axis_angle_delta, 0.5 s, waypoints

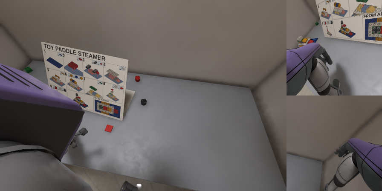R 494 -192 599, 0 0 -100, 100 0 0, 96, tips 15 -12 123, 21 106 124, 4 106 125, -13 107 122. L 130 383 61, -1 0 -100, -33 -94 0, 28, tips 16 -17 107, 16 -77 108, 7 -43 74, -10 -41 66. Base. Head 30 55. Camera 127 36 614, 50 29 -82, 50 -87 0

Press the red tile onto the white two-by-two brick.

right position: 0.0 0.0 0.0; thumb: 0.0 0.0 0.0
left position: 6.6 -4.8 -1.5; rotation: 0.00 -0.01 -1.00 35.0; gripper: 2.8; thumb: -0.1 0.1 0.0; index: 0.0 0.0 0.0; middle: 0.0 0.0 0.0; ring: 0.0 0.0 -0.1
base: 0.0 0.0 0.0
